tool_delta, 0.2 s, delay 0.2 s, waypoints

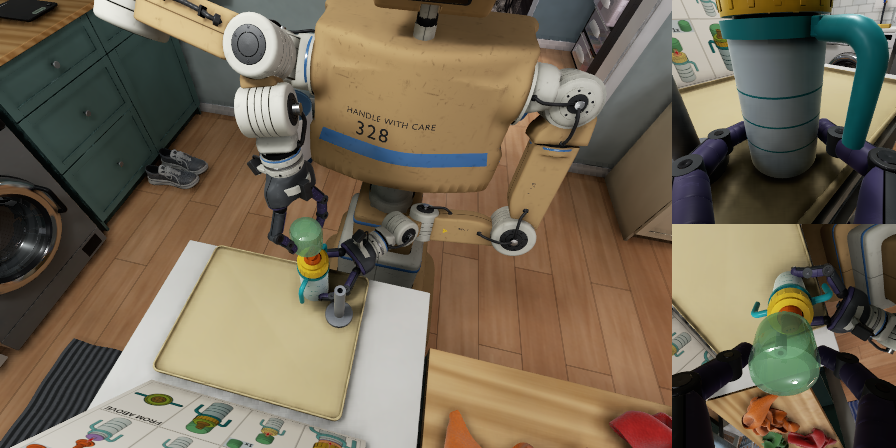R -49 500 354, 15 98 -13, 64 0 77, 50, tips 0 -33 146, 0 34 146. L -37 692 360, -83 13 -54, -55 0 84, 52, tips 0 34 145, 0 -35 147. Base. Camera 722, 1 80 60, 100 -1 0

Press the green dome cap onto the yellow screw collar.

R500508514499500500486t500513497i500482496 L500500500501500500486t500477494i500536489 B500500500
